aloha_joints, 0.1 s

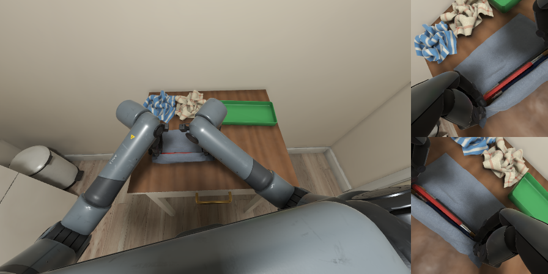R joints 10 15 -35 115 14 -109 52, 423 -87 856, -49 8 -87, 86 -14 -50, 0, tips 18 44 120, 25 59 123, 6 57 123, -13 56 121. L joints 18 21 -35 109 25 -103 33, 463 102 856, -49 11 -87, -85 18 50, 0, tips 17 -44 121, 25 -58 124, 6 -56 123, -13 -53 121. Torso joints 695. Base. Head -13 56. Camera 119 -15 1438, 54 -12 -83, -22 -98 0
[0.322, 0.364, -0.606, 1.896, 0.436, -1.806, 0.575, 0.00, 0.017, -0.044, 0.121, 0.025, -0.058, 0.124, 0.006, -0.056, 0.123, -0.013, -0.053, 0.121, 0.173, 0.270, -0.610, 2.013, 0.241, -1.897, 0.907, 0.00, 0.018, 0.044, 0.120, 0.025, 0.059, 0.123, 0.006, 0.057, 0.123, -0.013, 0.056, 0.121, 0.695, 0.000, 0.000, 0.000, -0.223, 0.985]

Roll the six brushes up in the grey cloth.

[0.363, 0.346, -0.601, 1.834, 0.462, -1.821, 0.567, 0.00, 0.019, -0.056, 0.116, 0.024, -0.050, 0.121, 0.006, -0.054, 0.122, -0.013, -0.053, 0.121, 0.205, 0.256, -0.581, 1.969, 0.280, -1.914, 0.891, 0.00, 0.019, 0.050, 0.118, 0.025, 0.052, 0.121, 0.006, 0.056, 0.123, -0.013, 0.055, 0.121, 0.695, 0.000, 0.000, 0.000, -0.223, 0.985]
